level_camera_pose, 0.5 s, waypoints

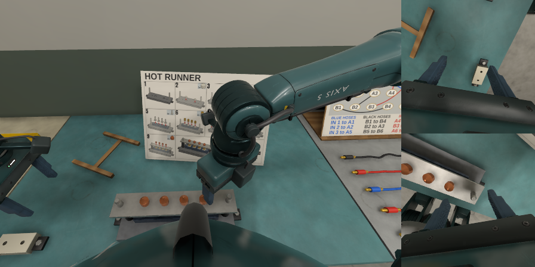R 50 344 176, 0 100 0, 78 0 63, 74. L -363 359 173, 0 100 0, 4 0 -100, 80. Base. Camera 504, 0 71 70, 100 0 0
R512586294500600500578500563074 L409590293500600500504500400080 B500500500

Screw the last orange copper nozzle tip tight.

R541586297500600500578500563080
